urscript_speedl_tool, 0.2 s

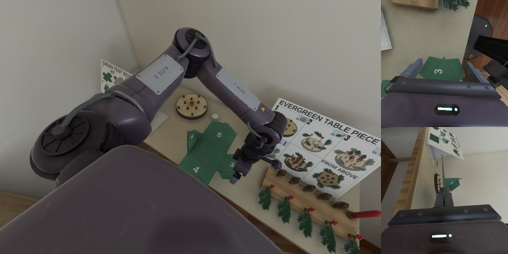R 29 618 159, -37 0 93, 0 -100 0, 1. L 200 604 208, -5 100 -7, -56 -8 -83, 110. Base. Camera 717, 0 82 58, 100 0 0

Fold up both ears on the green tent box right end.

speedl(in_tool([0.000, 0.000, 0.000, 0.00, 0.00, 0.00]), a=5) # right
rq_move(255) # right
speedl(in_tool([0.002, -0.003, 0.073, 0.00, 0.00, 0.00]), a=5) # left
rq_move(0) # left
set_base([0.000, 0.000, 0.00])
